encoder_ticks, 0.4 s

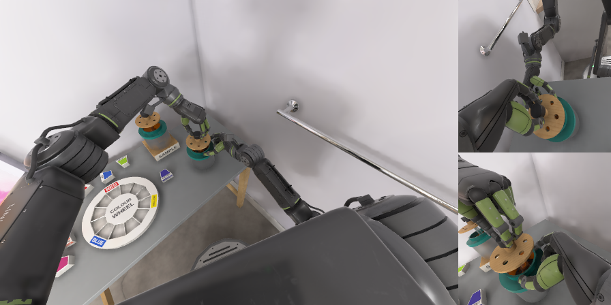R joints 5 16 -16 112 22 -47 63, 512 -86 101, 33 76 -56, 93 -38 4, 41, tips 23 9 124, 19 85 126, 7 44 72, -10 40 64, -21 40 58. L joints 82 1 -77 42 111 -86 -81, 526 -55 179, 1 0 -100, 51 86 0, 23, tips 15 -24 124, 24 -63 126, 6 -62 125, -10 -43 56, -22 -42 51. Torso joints 447. Base. Camera 89 -28 609, 57 -21 -79, -34 -94 0
2110,2229,1865,3320,2294,1516,2761,41,23,9,124,19,85,126,7,44,72,-10,40,64,-21,40,58,2980,2056,1172,2527,3316,1071,1123,23,15,-24,124,24,-63,126,6,-62,125,-10,-43,56,-22,-42,51,447,0,0,2048

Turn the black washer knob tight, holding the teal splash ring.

2109,2226,1860,3304,2289,1507,2760,39,15,10,124,15,85,126,7,44,72,-10,40,64,-21,40,58,2972,2092,1175,2590,3304,1120,1214,34,15,-18,124,24,-72,126,6,-70,126,-10,-42,56,-22,-41,52,447,0,0,2048
